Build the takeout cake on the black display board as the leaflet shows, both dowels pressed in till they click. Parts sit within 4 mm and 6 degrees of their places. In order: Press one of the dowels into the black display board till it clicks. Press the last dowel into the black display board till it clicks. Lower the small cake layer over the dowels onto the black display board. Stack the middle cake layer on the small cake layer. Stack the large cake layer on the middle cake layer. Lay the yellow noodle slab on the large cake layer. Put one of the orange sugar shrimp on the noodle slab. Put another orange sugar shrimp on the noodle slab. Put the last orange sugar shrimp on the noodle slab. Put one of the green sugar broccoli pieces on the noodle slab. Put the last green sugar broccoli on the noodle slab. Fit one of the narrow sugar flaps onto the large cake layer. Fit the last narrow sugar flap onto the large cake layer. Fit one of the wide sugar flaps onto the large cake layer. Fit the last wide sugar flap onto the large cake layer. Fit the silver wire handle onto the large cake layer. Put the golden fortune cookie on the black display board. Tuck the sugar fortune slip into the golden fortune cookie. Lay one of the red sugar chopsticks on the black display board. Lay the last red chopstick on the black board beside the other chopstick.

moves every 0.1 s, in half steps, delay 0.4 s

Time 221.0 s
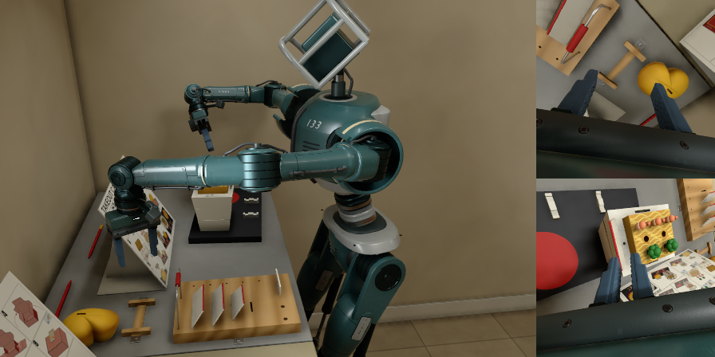C522 R450643672530578446500443418014e507607715 L426655505500600500419500441068e498591488

hold
hold
hold
Le501520494
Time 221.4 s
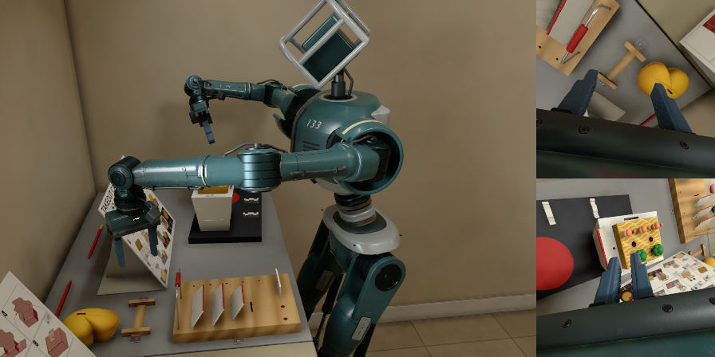C522 R452637669530578446500443418014e507607715 L426655505500600500419500441068e498591488

Le501534492
Le498536494
Le497532497
Le500526497
hold
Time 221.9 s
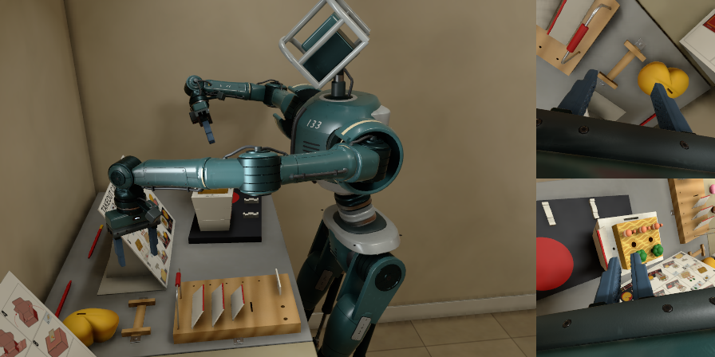C522 R452637669530578445500443418014e507607715 L426655505500600500419500441068e498593487

hold
hold
L520498502501502502460
L544498503501506504460
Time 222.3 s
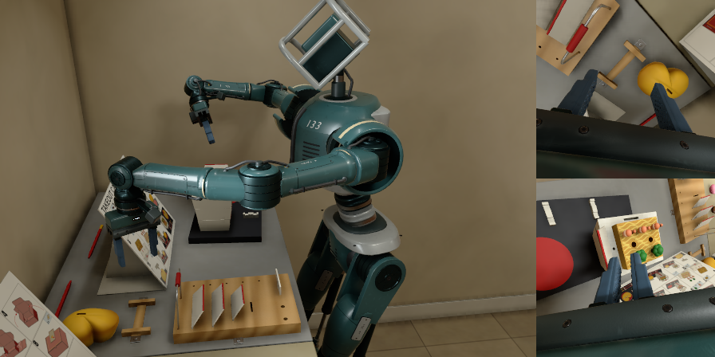C522 R452637669530578446500443418014e507607715 L426655505500600500419500441068e498600486

L568508504503510513460
L583520506507516521461
L592530507508522525500
L594534510509528529500
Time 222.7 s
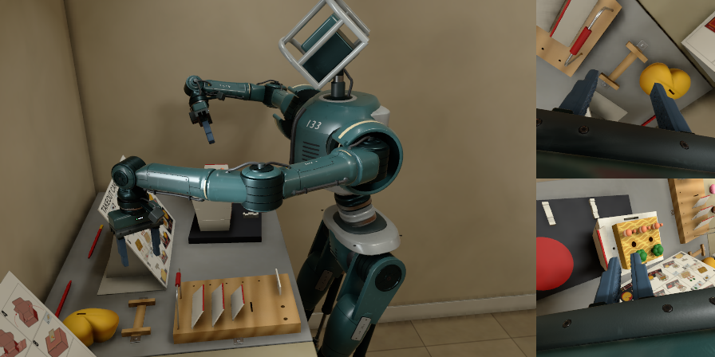C522 R452637669530578445500443418014e507607715 L429655505499600500419499442062e500600484

L594536513508528532500
L595540512505528535500
L593542512502528534500
L591546513502528534500
